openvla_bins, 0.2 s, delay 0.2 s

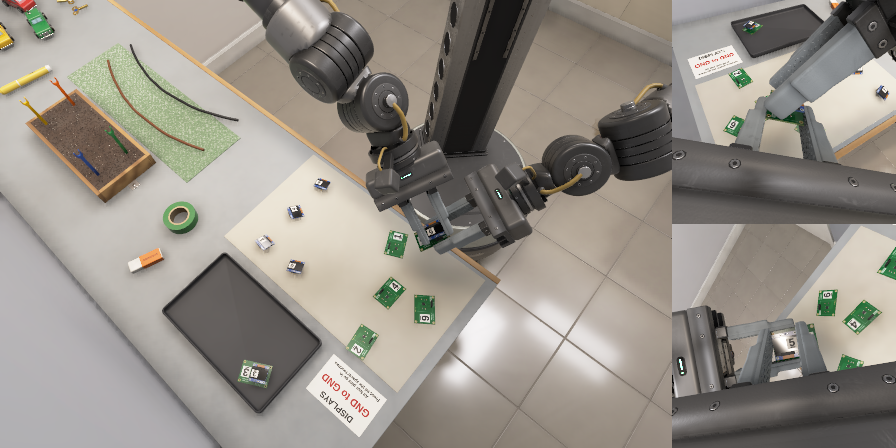R 147 10 638, 48 80 37, -88 40 27, 26. L 158 17 663, -80 47 38, -19 -80 57, 34. Camera 1556, -4 -45 -89

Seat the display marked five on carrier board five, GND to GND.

128 128 128 128 128 128 0 128 128 128 128 128 128 57
